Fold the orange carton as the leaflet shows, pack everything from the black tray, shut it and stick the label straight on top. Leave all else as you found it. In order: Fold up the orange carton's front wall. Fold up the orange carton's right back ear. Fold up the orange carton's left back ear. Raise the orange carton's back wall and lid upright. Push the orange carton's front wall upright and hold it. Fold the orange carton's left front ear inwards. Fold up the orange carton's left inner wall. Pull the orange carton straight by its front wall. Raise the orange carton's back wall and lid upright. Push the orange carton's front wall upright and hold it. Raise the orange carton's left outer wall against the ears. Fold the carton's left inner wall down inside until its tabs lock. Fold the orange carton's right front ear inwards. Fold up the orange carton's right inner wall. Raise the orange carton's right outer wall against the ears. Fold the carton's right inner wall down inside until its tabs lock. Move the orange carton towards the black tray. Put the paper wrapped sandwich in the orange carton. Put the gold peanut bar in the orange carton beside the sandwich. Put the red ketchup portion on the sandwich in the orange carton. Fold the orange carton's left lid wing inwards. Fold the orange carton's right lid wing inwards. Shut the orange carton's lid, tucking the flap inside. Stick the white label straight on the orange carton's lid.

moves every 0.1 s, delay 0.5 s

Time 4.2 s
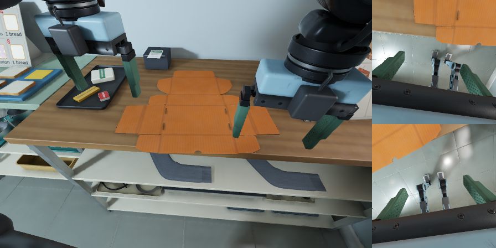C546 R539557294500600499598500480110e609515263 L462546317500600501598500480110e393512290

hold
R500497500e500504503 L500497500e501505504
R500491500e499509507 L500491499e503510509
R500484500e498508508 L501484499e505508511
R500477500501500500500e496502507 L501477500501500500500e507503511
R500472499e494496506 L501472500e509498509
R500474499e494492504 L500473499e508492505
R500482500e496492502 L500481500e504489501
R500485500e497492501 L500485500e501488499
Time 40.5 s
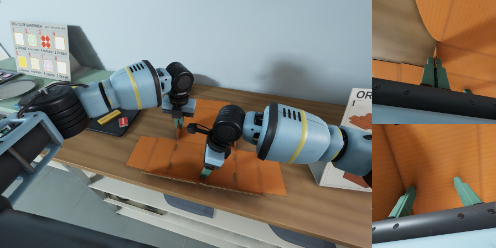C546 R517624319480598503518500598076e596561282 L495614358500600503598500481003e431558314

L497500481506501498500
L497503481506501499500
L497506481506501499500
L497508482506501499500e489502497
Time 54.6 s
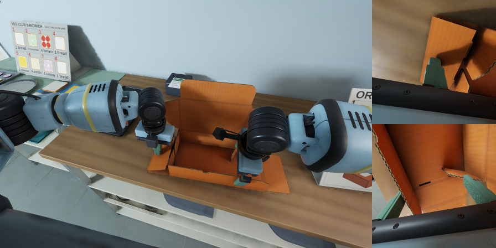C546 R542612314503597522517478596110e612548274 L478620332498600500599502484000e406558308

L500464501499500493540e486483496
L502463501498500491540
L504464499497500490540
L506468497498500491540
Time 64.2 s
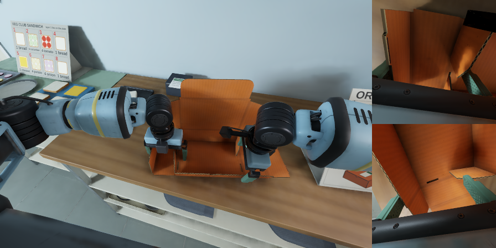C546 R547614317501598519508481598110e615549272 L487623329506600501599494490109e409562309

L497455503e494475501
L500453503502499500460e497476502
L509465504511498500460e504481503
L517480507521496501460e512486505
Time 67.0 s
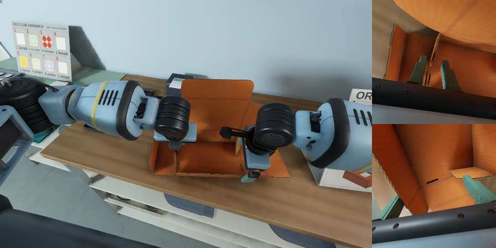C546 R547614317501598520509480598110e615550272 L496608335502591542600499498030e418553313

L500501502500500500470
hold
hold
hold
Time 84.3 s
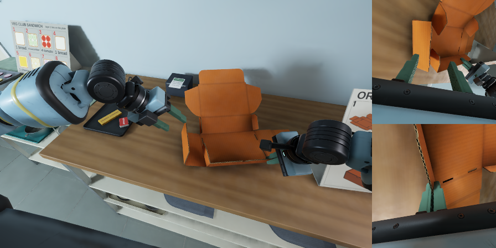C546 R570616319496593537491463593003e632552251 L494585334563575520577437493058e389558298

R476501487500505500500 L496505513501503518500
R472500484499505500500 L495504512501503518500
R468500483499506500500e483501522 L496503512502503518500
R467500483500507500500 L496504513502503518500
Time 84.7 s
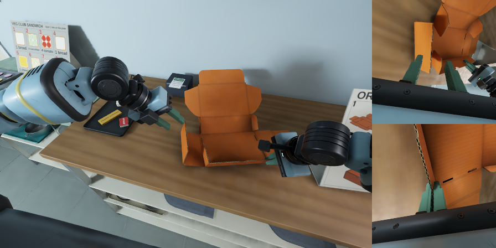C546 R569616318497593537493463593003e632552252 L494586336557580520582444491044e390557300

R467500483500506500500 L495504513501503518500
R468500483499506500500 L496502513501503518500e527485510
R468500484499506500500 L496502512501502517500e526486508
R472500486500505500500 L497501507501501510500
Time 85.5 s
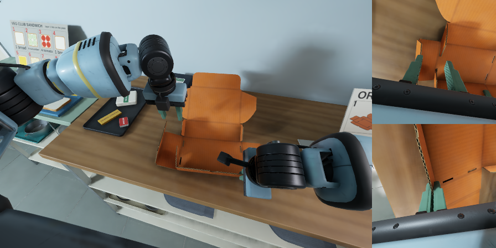C546 R543616304505593537512463592003e617555268 L491589347509598518598495481044e412546311

hold
R500500500500500500500
hold
L500502500500500500497
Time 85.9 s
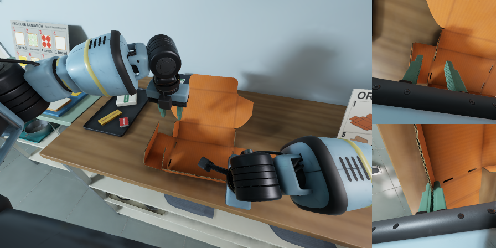C546 R533616300507593536518463591003e607557276 L490590348504598519598500481044e416545312

L500511501
L500520503499500500497
L501525505
L501526505499500500497
L501525504
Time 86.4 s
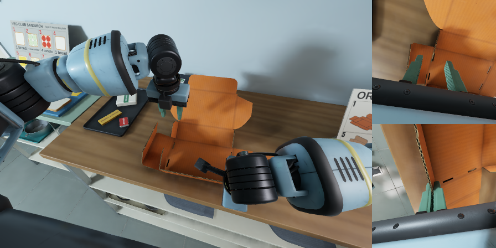C546 R532616299507593536518463591003e605558277 L490590348503598519598500481044e416545312

L501523504500501500497
L501519503
L500515502500500500500e501505500
L500508501e500501500
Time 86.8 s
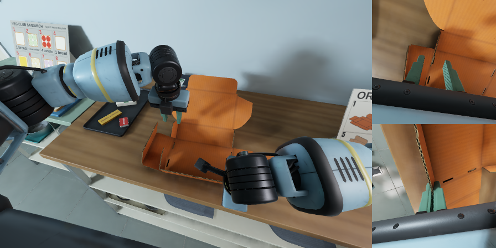C546 R532616299507593536518463591003e605558277 L490598349503598518598500481038e417549312

Le500500500
hold
L500500500500500500497
hold
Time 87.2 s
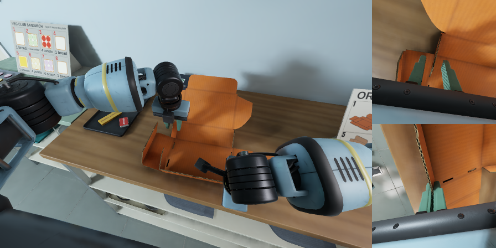C546 R532616299507593536518463591003e605558277 L491608351503598517598500480032e418554312

L500500500499500500497
hold
L500500500500500500497
hold
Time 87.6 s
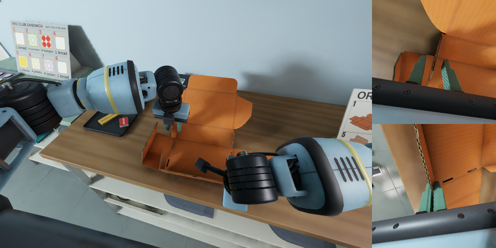C546 R532616299507593536518463591003e605558277 L491610351503598517598500480032e418554312

L500500500500500500497
hold
L500500500500500500497
hold
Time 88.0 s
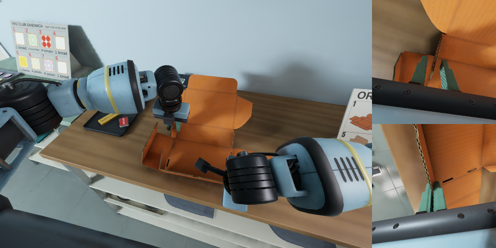C546 R532616299507593536518463591003e605558277 L491610351503599516598500480023e418554312

L500500500500500500497
hold
L500500500500500500497
hold
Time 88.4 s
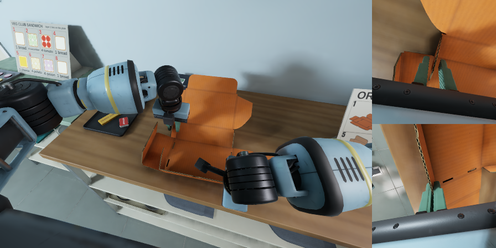C546 R532616299507593536518463591003e605558277 L491610351503599517598500480017e418554312

L500500500500500500497
hold
L500500500500500500497
hold
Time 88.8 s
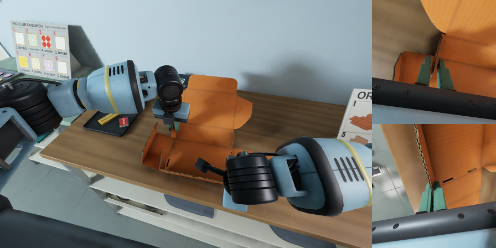C546 R532616299507593536518463591003e605558277 L491610351503599517598500480011e418554312

L498501500
L498501497502500501500
L498501493504500500500
L497501490505501500508
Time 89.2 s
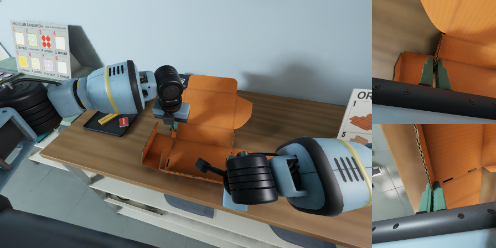C546 R532616299507593536518463591003e605558277 L491609351504599517598500480003e418554312

L498502487505501500500
L499504485505501500500
L499505485505501500500
L499507485505502499500
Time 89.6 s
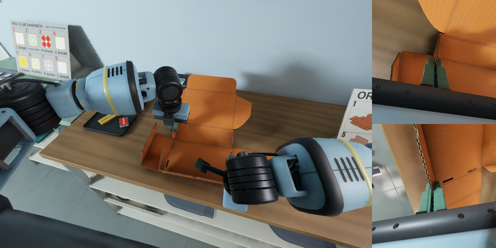C546 R532616299507593536517463591003e605558277 L491609350504598519598499481003e418554312

L500509486505502499500
L500510486504501499508
L500511487504501499500
L501511489503501500508e498503499
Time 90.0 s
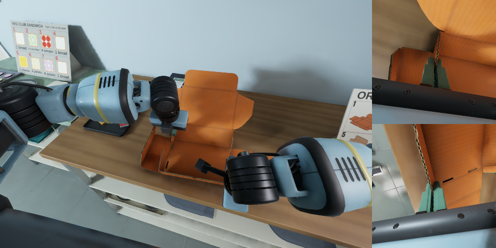C546 R532616298506593535517464592003e606558277 L490610345505596529598500482004e413555311

L501509492502501499500
L501509494
L501509496499501500500
L501510497
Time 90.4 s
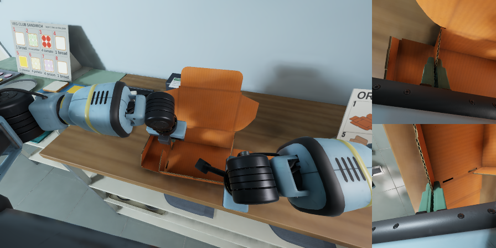C546 R532616298507593535517464592003e606558277 L490613340507592538598500481004e410557310

L500510497
L500508498
L500505500499501501500
L501504500
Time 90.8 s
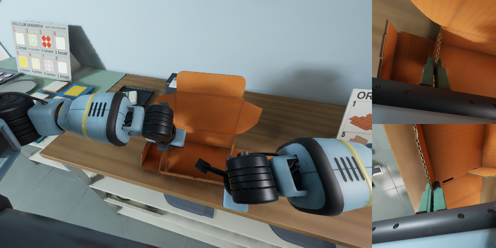C546 R532616299507593535517464592003e605558277 L490616338508590542598500481004e409559309

hold
hold
L500505500499501501490
L500507500
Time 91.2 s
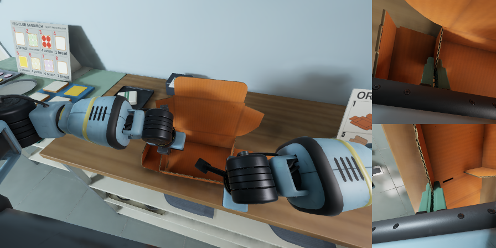C546 R532616299507593536518464591003e605558277 L489618337508590542598499481004e409560309

L500509499
R499499502501500500540 L500511499
R499499502501500500540 L500513499
R500499501500500500540 L500515499
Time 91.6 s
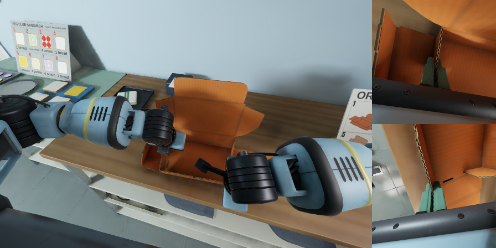C546 R532616299507593536518464591003e605558277 L490618337508590542598500481004e409560309

R500501501500500500540
R501500501499500500540
R503496501495499501540
R506491502492499502540
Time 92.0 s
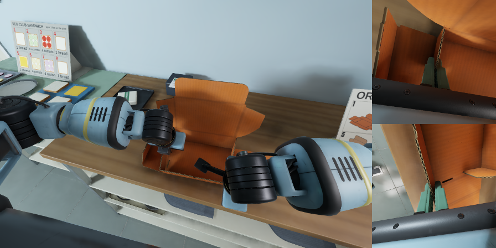C546 R532616299508593536518463591014e605558277 L490618338509590542598499482002e408561309

R507490502490500502532
R508490502489500502500
R507489502489499502500
R507490503490499502500
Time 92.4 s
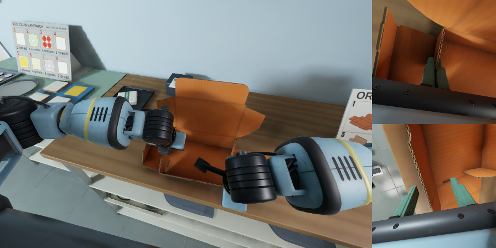C546 R532616299508594535518465592071e605558278 L490618338509590542598499482002e409561309

R507494512494500501500
R506499521
R504500523
R504500520e498496502
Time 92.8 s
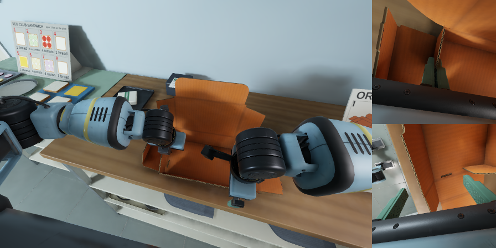C546 R535611299505598520518480596110e609555276 L490618338509590542598499482002e409561309

R503499516
R503500514
R503501512
R502501510
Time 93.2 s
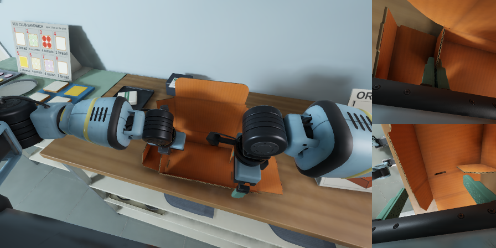C546 R538609305503599513518487597110e610554275 L490618338509590542598499482002e409561309

hold
hold
hold
R502499504497501501500
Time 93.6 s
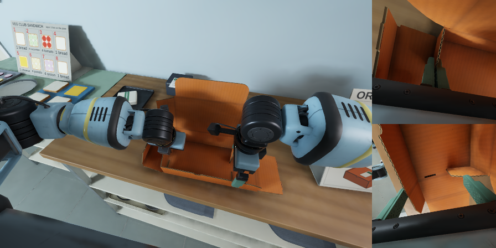C546 R539609311503599512518487597110e609552276 L490618338509590542598499482002e409561309

R502498505494501502500
R502498505494501502500
R501498504494500501500
R500499503496500501500
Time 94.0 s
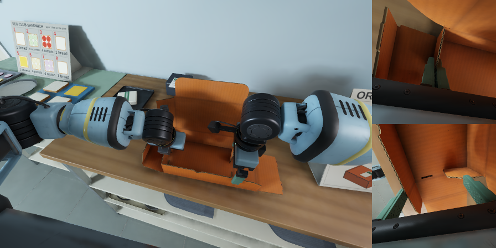C546 R539609313503599513518487597110e609553276 L490618338509590542598499482002e409561309

hold
R501505502
R501510502 L500514499499502502528
R501513502 L500508499
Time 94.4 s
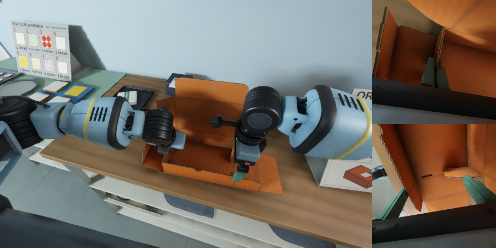C546 R540608314501600505520495598110e608553276 L490618338509590542598499482002e409561309

R500515501 L500500499
R501513499 L501486502
L500483501e500488502
L500478499498500500500e498485502
